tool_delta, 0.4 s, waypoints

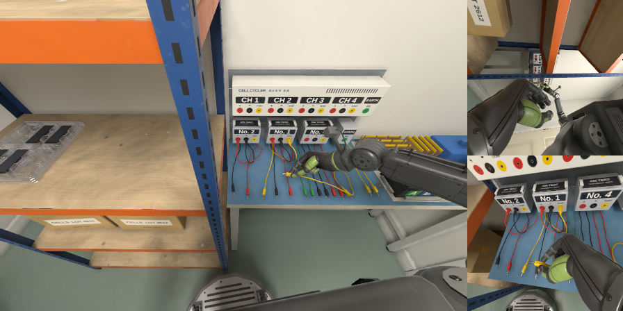R 207 499 359, -67 72 -18, 15 36 92, 0, tips 15 37 124, 16 58 125, 6 45 62, -10 43 56, -22 41 51. L -218 563 -60, 75 -66 5, -7 -15 -99, 10, tips 15 -34 125, 21 -59 126, 4 -59 126, -13 -60 122, -28 -62 109. Base. Head -9 49. Camera 611, 0 75 66, 100 0 0

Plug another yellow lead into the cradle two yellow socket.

R552543539465522540500t501509498i501491497m500500500r500500500l501499501 L500500499500500500499t500500500m500500500r500500500l500500500 B500500500
